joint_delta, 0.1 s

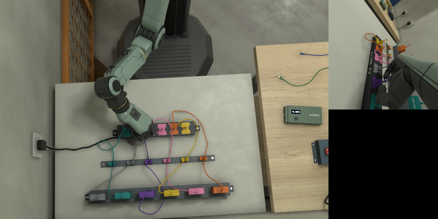R joints 30 16 111 40 -102 -82, 585 -146 896, 35 -17 -92, 47 88 2, 10, tips 22 36 129, 23 78 131, 8 53 89, -14 48 80. Torso joints 602. Base. Camera 780 -59 2269, -20 1 -98, 6 100 0

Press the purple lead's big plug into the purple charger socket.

R507489522508491503499t500500500i500499499m500500499r500500500 B500500500
